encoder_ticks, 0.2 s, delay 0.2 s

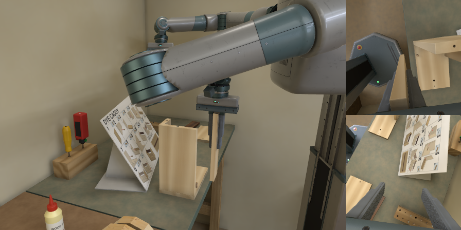R joints 100 73 -103 95 111 -79 -69, 556 -460 335, 1 34 -94, 100 -2 0, 82. L joints 73 14 -102 137 67 -91 19, 311 15 187, 0 0 -100, 96 -27 0, 15. Torso joints 867. Base. Camera 395 825 538, 7 -95 -30, -100 -7 0
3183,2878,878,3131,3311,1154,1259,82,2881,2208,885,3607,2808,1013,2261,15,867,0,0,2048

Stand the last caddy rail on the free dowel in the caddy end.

3183,2878,878,3131,3311,1154,1259,82,2898,2252,893,3549,2823,1049,2164,0,867,0,0,2048
